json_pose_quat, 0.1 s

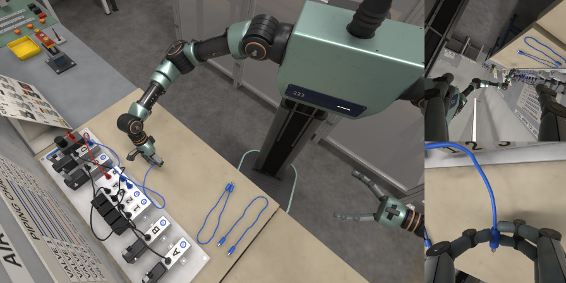R 390 -508 874, 10 32 -94, -25 -91 -33, 6, tips 0 -13 128, 12 10 130, -12 11 131. L 301 187 1057, -23 -91 -35, 93 -10 -36, 126, tips 0 75 145, 12 -74 147, -12 -74 147. Base. Camera 694 -143 1780, -48 -18 -86, -39 92 2
{"right": {"position": [0.390, -0.508, 0.874], "rotation": [0.166, -0.977, 0.130, -0.028], "gripper": 0.006, "thumb": [0.000, -0.013, 0.128], "index": [0.012, 0.010, 0.130], "middle": [-0.012, 0.011, 0.131]}, "left": {"position": [0.301, 0.187, 1.057], "rotation": [0.255, 0.535, 0.621, -0.512], "gripper": 0.126, "thumb": [0.000, 0.075, 0.145], "index": [0.012, -0.074, 0.147], "middle": [-0.012, -0.074, 0.147]}, "base": [0.000, 0.000, 0.000]}

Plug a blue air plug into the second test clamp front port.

{"right": {"position": [0.400, -0.501, 0.890], "rotation": [0.244, -0.937, 0.247, -0.033], "gripper": 0.000, "thumb": [0.000, -0.001, 0.121], "index": [0.012, 0.000, 0.125], "middle": [-0.012, -0.002, 0.124]}, "left": {"position": [0.301, 0.188, 1.057], "rotation": [0.256, 0.536, 0.621, -0.512]}}
